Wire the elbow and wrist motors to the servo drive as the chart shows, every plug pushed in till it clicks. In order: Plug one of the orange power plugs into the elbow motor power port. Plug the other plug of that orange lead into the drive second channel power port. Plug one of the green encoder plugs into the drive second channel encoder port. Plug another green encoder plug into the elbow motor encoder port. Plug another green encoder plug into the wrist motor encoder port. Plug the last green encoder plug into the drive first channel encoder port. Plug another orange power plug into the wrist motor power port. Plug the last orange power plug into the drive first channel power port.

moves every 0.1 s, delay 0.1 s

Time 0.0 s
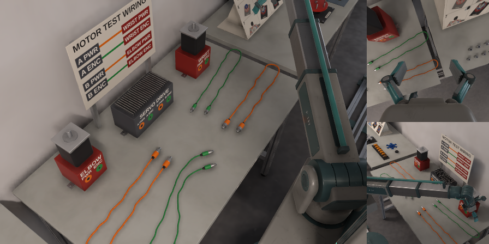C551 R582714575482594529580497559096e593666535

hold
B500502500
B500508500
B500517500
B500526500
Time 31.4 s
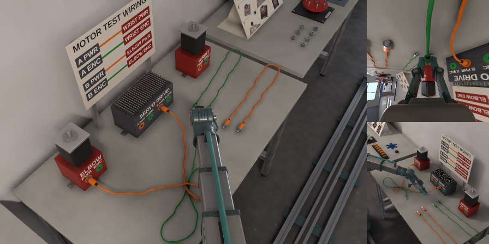C551 R509771472494578562401500490014e514724411

R488497531501457501500
R487498531500457501500
R486502531500459501500
R484506531500462500500
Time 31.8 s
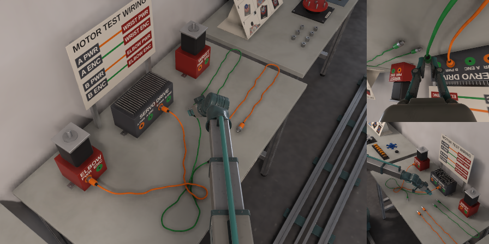C551 R506771482466578552416500445014e524724427

R482513526500473500500
R482518521
R483515514
R486509511
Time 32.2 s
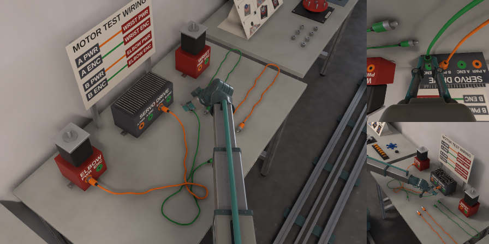C551 R500774491450578538439500420014e527727444

R490504507
R493502505
hold
hold
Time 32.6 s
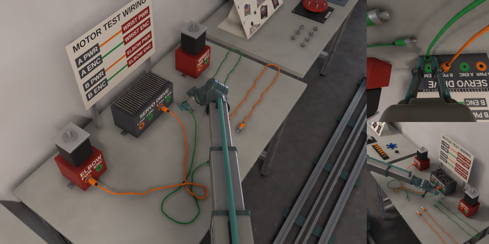C551 R496776494450578537441500420014e524729448

hold
hold
R497499502500499500500
R495498504
R492497506500498500500
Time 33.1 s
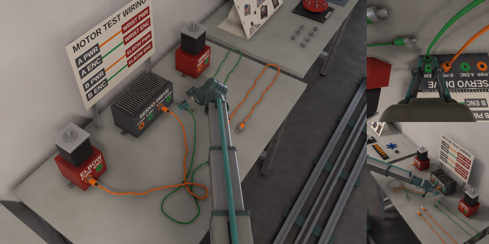C551 R496776494450578537441500420014e524729448

R490497507
R489497508
R489497509500499500500
R489497509
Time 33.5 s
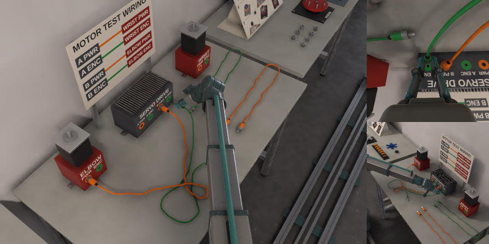C551 R492776496449578536442500419014e521728451

R489498509500499500500
R489499508
R489499507
R489500507
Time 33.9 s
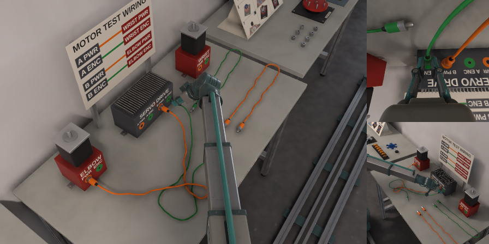C551 R489775499449578536443500418014e518728454

R490500507
R490500507
R489500508500500500500
R490500508
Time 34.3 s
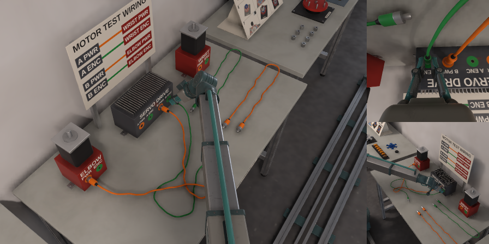C551 R486775501449579535443500418014e516727456

R489500508
hold
hold
R498500502
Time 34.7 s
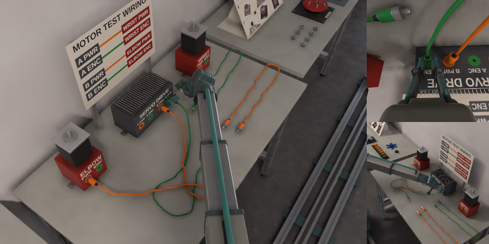C551 R485775502450580535443500418014e514727457

R502500498
R503500498
hold
hold
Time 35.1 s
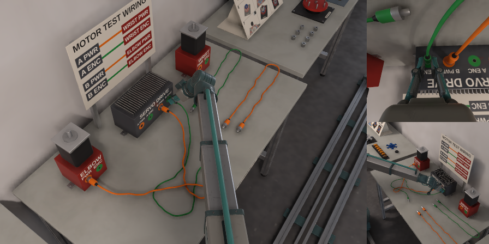C551 R485775502450579536443500418014e515727456

R500499498500499500518
R499499499
hold
hold
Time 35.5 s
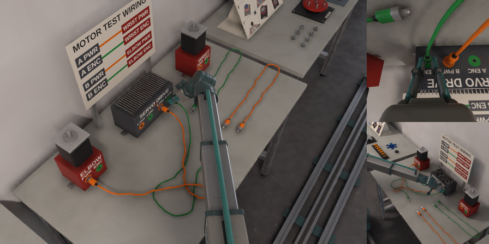C551 R485775501449579536443500418015e515727456

hold
hold
hold
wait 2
R504491498
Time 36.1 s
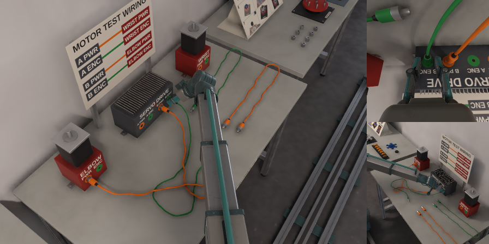C551 R485775501449579535443500418032e515727456

R507481493500502500500
R511474481500511500500
R513475468500521500506
R512482458500531500500
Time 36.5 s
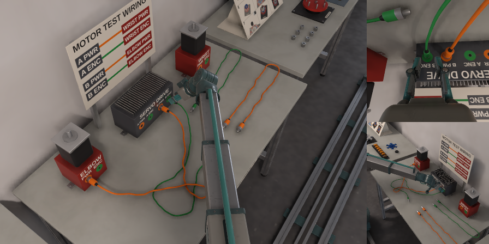C551 R488769498452579538438500421032e516723453

R511489454500537500500
R509495452500540500500
R508498451500541500500
R508499450500541500500
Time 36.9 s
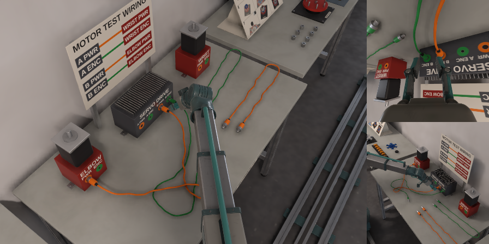C551 R491766483471579554412500452038e511719431

R509500450501541500500
R509501450501541500500
R509501450500541500500
R509502450500542500500
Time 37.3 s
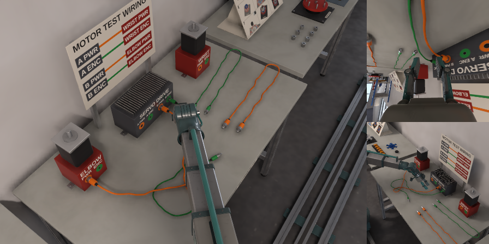C551 R494766467498579561400500497038e501719409

R509503450500542500500
R509505449500542500500
R509506449500542500500
R509507448500542500500
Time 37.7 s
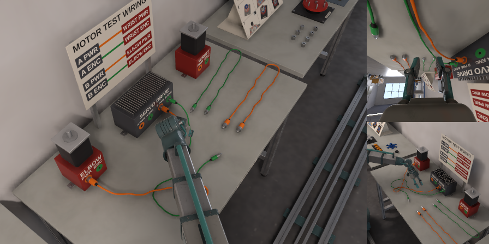C551 R497767450525579556409500542038e490719395

R509508448500542500500
R508508449500541500500
R508507452499539500500
R506506460499533500500
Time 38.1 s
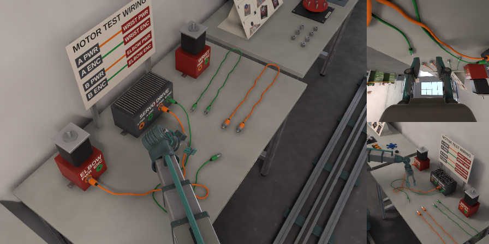C551 R500769433547579539437499578038e481721388

R505505469499526500500
R502504478499518500500
R501503485499512500500
R501502490499508500500
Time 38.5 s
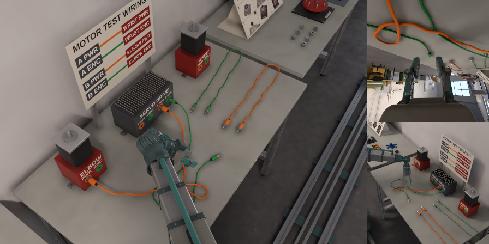C551 R501771423556579524462499592038e478722386

R501502494
R501501497500503500500
hold
hold
